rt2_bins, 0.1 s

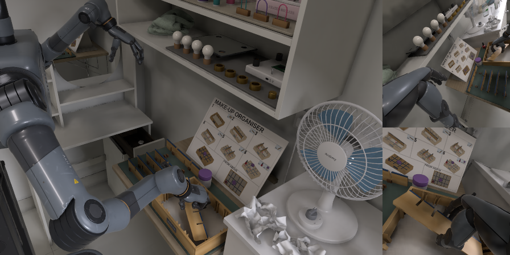R 529 -217 847, -3 21 -98, 99 -12 -5, 44, tips 16 14 124, 26 75 125, 6 75 125, -13 42 57. L 430 302 1213, 0 0 -100, -92 39 0, 96, tips 17 13 122, 29 -106 123, 6 -107 125, -18 -107 121. Base. Camera 178 -911 1669, 36 76 -54, 92 -39 6

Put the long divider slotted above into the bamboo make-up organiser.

0 122 127 137 125 127 134 177 128 128 128 128 128 128 128 128 128 128 128 128 128 128 128 128 128 128 0 128 128 128 128 128 128 128 128 128 128 128 128 128 128 128
